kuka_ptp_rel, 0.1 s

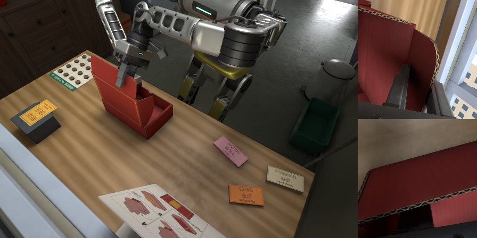R joints 96 37 -125 112 -106 47 -109, 409 -120 16, 15 17 -97, -19 97 14, 0. L joints 109 18 -98 107 67 -89 9, 493 32 261, 64 11 -76, 75 13 65, 21. Torso joints 382. Base. Camera 687 496 699, -41 -45 -79, -74 67 1

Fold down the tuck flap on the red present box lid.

R: PTP_REL {A1 0.02, A2 0.04, A3 -0.01, A4 0.06, A5 -0.04, A6 0.00, A7 0.03}
L: PTP_REL {A1 -0.30, A2 -1.73, A3 -3.79, A4 3.19, A5 -8.33, A6 -2.66, A7 5.99}
L: GRIP(15.3)
